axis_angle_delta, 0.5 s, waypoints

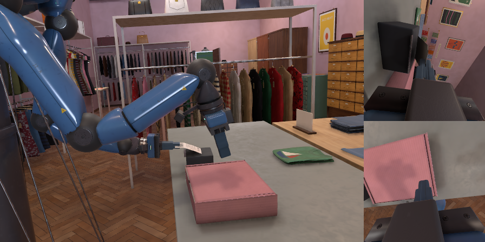R 586 -173 195, 24 7 -97, -1 -100 -7, 0. L 474 232 110, 100 -8 -5, 5 0 100, 0. Base. Camera 429 -891 430, 6 98 -19, 99 -8 -7

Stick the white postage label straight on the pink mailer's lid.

right position: 0.0 0.0 0.0
left position: 4.4 -18.5 1.2; rotation: -0.09 -0.41 0.91 4.1; gripper: 0.0
base: 0.0 0.0 0.0
